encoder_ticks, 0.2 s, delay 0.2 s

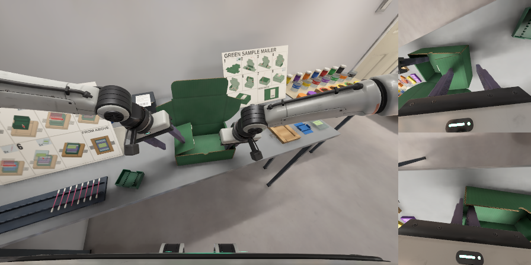R joints 104 32 -124 111 70 -56 79, 492 -130 20, 34 4 -94, -14 99 0, 9. L joints 115 41 -125 120 83 -44 89, 460 102 90, 29 -30 -91, -11 93 -35, 71. Torso joints 307. Base. Head 0 48. Camera 148 0 495, 67 0 -74, 0 -100 0
3229,2411,640,3311,2840,1414,2945,9,3353,2519,631,3409,2997,1545,3063,71,307,0,0,2048,2048,2593

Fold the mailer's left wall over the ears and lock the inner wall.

3226,2407,641,3306,2840,1414,2952,8,3304,2376,648,3402,2850,1445,3259,47,308,0,0,2048,2048,2593
